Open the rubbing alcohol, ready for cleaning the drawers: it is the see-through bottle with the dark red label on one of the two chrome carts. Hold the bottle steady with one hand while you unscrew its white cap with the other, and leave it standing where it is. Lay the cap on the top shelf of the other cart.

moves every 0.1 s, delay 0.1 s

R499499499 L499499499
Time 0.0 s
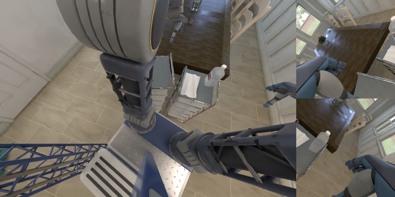C566 R634596296500600500556500583081t513490603i518589604m503590605r489590602e554515245 L538581378500600500444500417080t513510603i518411604m503411605r489410602e494515285

Rt500499500i500502500
Rt500493497i500508496m500505498r500502499
Rt500486493i500514492m500512494r500508496
Rt499483489i500519487m500516489r500512493
Rt500486488i500515489m500515488r500518488
Rt500492492i500509491m500511491r500513490
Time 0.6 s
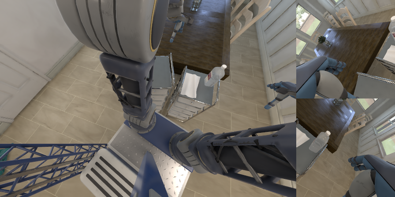C566 R634596296500600500556500583081t512475595i518604596m503603597r489599597e554515245 L538581378500600500444500417080t513510603i518411604m503411605r489410602e494515285

Rr500508493
Rt500498498m500502498r500503496
Rr500502498
hold
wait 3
Re498500504
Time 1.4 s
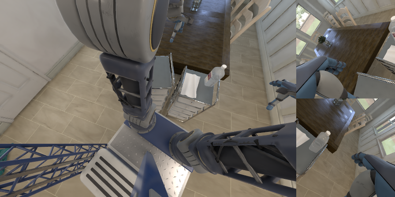C566 R634596296500600500556500583081t512469589i518610590m503610591r489611587e554515245 L538581378500600500444500417080t513510603i518411604m503411605r489410602e494515285

hold
hold
hold
Re499500504
hold
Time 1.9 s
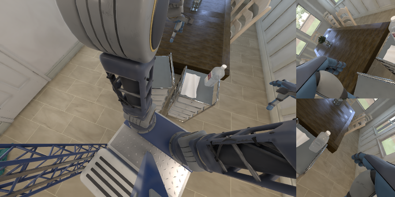C566 R634596296500600500556500583081t512469589i518610590m503610591r489611587e554515246 L538581378500600500444500417080t513510603i518411604m503411605r489410602e494515285

hold
hold
Re498500504
hold
hold
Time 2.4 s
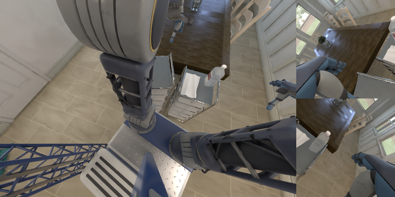C566 R634596296500600500555500583081t512469589i518610590m503610591r489611587e553515247 L538581378500600500444500417080t513510603i518411604m503411605r489410602e494515285

Re498500505
hold
Re498500506
hold
Re498501506
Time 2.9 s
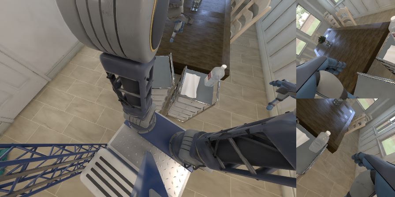C566 R634596296500600500556500583081t512469589i518610590m503610591r489611587e552515250 L538581378500600500444500417080t513510603i518411604m503411605r489410602e494515285

hold
Re497501509
Re496501513
Re496501515
Re495502517
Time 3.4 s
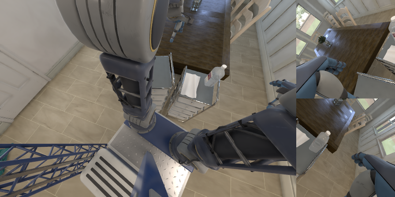C566 R634596296500600500556500583081t512469589i518610590m503610591r489611587e551515254 L538581378500600500444500417080t513510603i518411604m503411605r489410602e494515285

R499500500e496503516 L500500499t500495501i500505501m500506500r500506500
R500504503503502501500e503500500 L507502499500503500500t500489501i500512501m500512500r500512500
R500508506507505502500e513497478 L515505498500506500500t500489501i500513501m500512500r500512500
R500513510510507504500e524496460 L524509498500509500500t500488500i500511500m500512500r500512500
R500517514511508504500e534500452 L530512499500511500500t500489500i500509500m500511500r500511500
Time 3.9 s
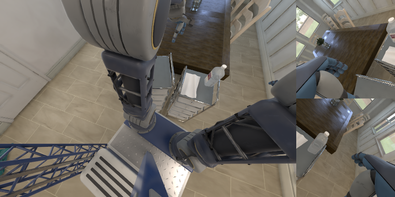C566 R634598298498600505559497581081t512469589i518610590m503610591r489611587e552515255 L541583378500600500441500419067t513501605i518422606m503421605r489420602e495515286

R501519516513509505500e542505450 L533513499500512500500i500504500m500502500r500506500
R501520516514510505500e550513447 L534513498500513499500t500496500i500503500m500504500r500504500
R501519514512509504500e554521446 L530512498501511499500t500491499i500505499m500503499
R500515512510507504500e556530446 L526510498501510500500t501480497i500511499m500508499
R499515511509507504500e560542445 L525509499500510500500t500496500i500502500m500502500
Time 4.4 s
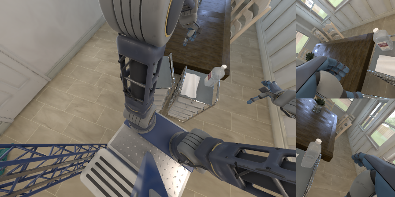C566 R634609308492596529572486568081t512469589i518610590m503610591r489611587e576520227 L559590378500600500424500434046t513489604i518431605m503430605r490431602e501516296

R500516512510508504500e563554451 L526510499500510500500t500507501i500497501m500499501
R500516513511508504500e560561463 L528511499500510500500
R500518515513509504500e557566474 L531512498500511499500i500497500
R500520516514510505500e554572484 L533513499500512499500
R500521517514510505500e548574493 L534513499500513500500
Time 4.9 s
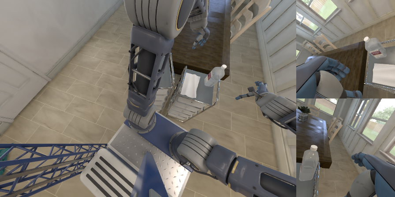C566 R634618316490587549583480553081t512469589i518610590m503610591r489611587e609550205 L575597378500600500413500451044t513489605i518432606m503432606r490431602e508519306

R500522517514510505500e539572502 L535514498500514500500
R499522517514510506500e532572507 L535514499500513499500
R499522517513511506500 L534513499500513499500
R500522517513511505500 L534513499500513500500
R499522518514510505500 L535514499500513500500
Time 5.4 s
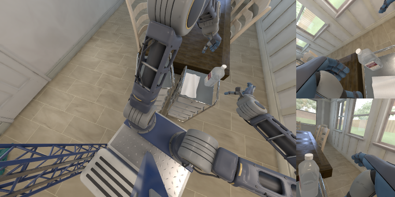C566 R634630326494570571593479529081t512469589i518610590m503610591r489611587e629589206 L595605378500600500403500475045t513490605i518431605m503432606r490431602e517527319

R499522518514510505500e508569520 L535514498500513499500
R499522518514510505500 L534514499500513499500
R499522518514510505500e500552524 L535513499500513500500
R499522518513510505500e501534526 L535513499500513500500
R499522518513510505500e502524529 L535514499501513500500
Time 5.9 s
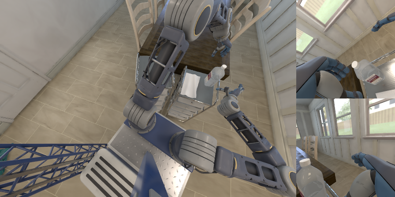C566 R635642337503548587599484506081t512469589i518610590m503610591r489611587e633623217 L615613377500600500400500500045t513490605i518431605m503432606r490431602e530539331

R499522518514510505500e501521532 L535514499501513499500
R499521518514510505500e500521531 L534513499500513499500
R499520517513509505500e498520530 L532512499500512500500
R498517514510508504500e498515527 L527511499500510500500
R498513511508506503500e499507524 L520508499500507499500
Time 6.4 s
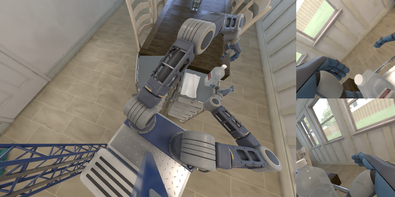C566 R635658348516526595599495485081t512469589i518610590m503610591r489611587e633640233 L634625377500600500403500524045t513490605i518431605m503432606r490431602e546564338

R499507506505504502500e500502515 L511504499500504499500
Re500500506 L504500499500502500500
R499499500
hold
hold
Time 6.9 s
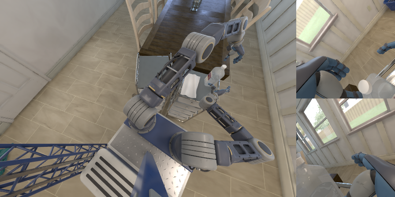C566 R634662351521519596598500478081t512469589i518610590m503610591r489611587e633642240 L640628377500600500405500532045t513490605i518431605m503432606r490431602e552575339

hold
hold
R499497499 L498498499
hold
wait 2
R502500510500499500500e504491511 L499500499
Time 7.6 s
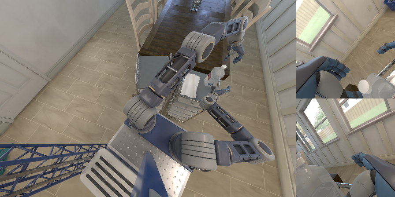C566 R634662351521519596598500478081t512469589i518610590m503610591r489611587e633642240 L640628377500600500405500531045t513490605i518431605m503432606r490431602e551574339

R505501521e507482524 L499502499
R507503528500499500500e506478534 L499504499
R507504532e503483535 L499505499
R506504529 L499505499
R504503522 L499505499
